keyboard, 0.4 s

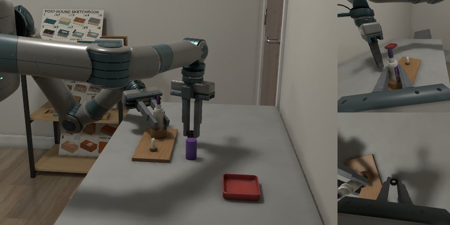R 73 490 1324, 0 100 0, 87 0 -49, 24. L -25 469 1358, 46 34 -82, -87 0 -49, 30. Base. Camera 1312, 0 31 95, 100 0 0

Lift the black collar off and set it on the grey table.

R> d1 f16 e3 x24 L> x30
